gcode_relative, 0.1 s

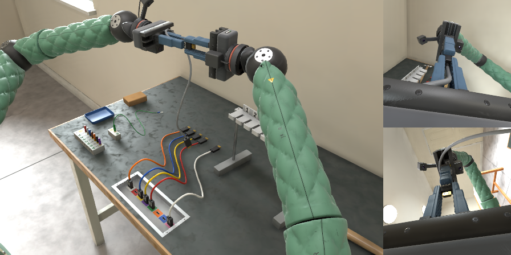R 706 103 515, -35 94 0, 0 0 -100, 20. L 697 129 515, 34 -94 1, -94 -34 0, 10. Camera 301 -555 818, 43 69 -58, 85 -53 0

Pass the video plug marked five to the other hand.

T1 G91 G1 X0.0 Y0.0 Z0.0 A0.0 B0.0 C0.0 S0.0
T2 G91 G1 X0.0 Y0.0 Z0.0 A0.0 B0.0 C0.0 S31.9
